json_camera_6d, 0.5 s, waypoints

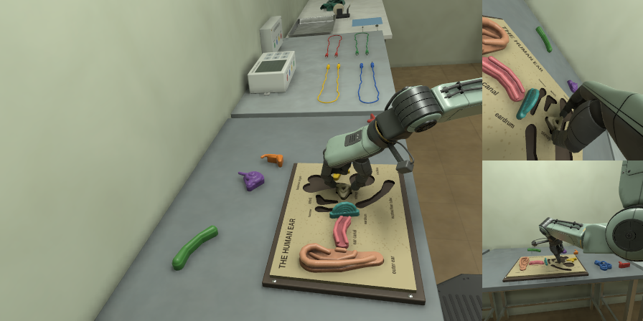R 245 55 898, 17 65 74, -95 -10 30, 18, tips 20 30 148, 21 81 150, 8 52 84, -13 49 75. Camera 583, -14 -85 -50
{"arm": {"position": [0.245, 0.055, 0.898], "rotation": [-0.267, 0.756, -0.598, -0.949, -0.097, 0.301], "gripper": 0.018, "thumb": [0.020, 0.030, 0.148], "index": [0.021, 0.081, 0.150], "middle": [0.008, 0.052, 0.084], "ring": [-0.013, 0.049, 0.075]}}

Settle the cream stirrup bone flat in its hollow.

{"arm": {"position": [0.243, 0.040, 0.890], "rotation": [-0.270, 0.702, -0.659, -0.950, -0.083, 0.301], "gripper": 0.003, "thumb": [0.020, 0.037, 0.147], "index": [0.021, 0.075, 0.149], "middle": [0.008, 0.053, 0.077], "ring": [-0.013, 0.050, 0.069]}}
